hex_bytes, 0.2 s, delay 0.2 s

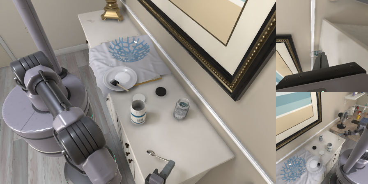R 145 763 234, 59 32 74, -3 93 -38, 2. Camera 1764, 0 77 64, 100 0 0

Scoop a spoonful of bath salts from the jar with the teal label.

82968A88688F80A644FFF
